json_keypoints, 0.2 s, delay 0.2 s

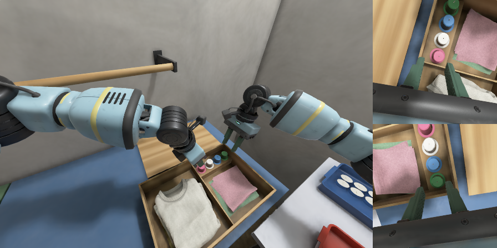R 555 -173 111, -14 25 -96, 87 50 1, 38. L 489 -35 111, 23 -33 -92, -83 -56 -1, 38. Base. Head 0 38. Camera 214 0 483, 79 0 -61, 0 -100 0
{"right": {"points": [571.5, -202.8, 226.0, 530.2, -187.2, 110.8, 580.2, -158.3, 111.3]}, "left": {"points": [461.3, 3.6, 220.7, 464.6, -51.6, 110.3, 512.7, -19.4, 110.8]}, "base": [0.0, 0.0, 0.000], "head": [0.001, 0.662]}

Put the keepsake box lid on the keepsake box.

{"right": {"points": [573.6, -238.8, 247.2, 524.3, -218.0, 134.9, 581.2, -185.1, 135.2]}, "left": {"points": [489.4, 24.3, 232.7, 499.6, -32.2, 122.3, 546.1, 14.6, 122.4]}, "base": [-0.1, 0.0, 0.000], "head": [0.001, 0.663]}
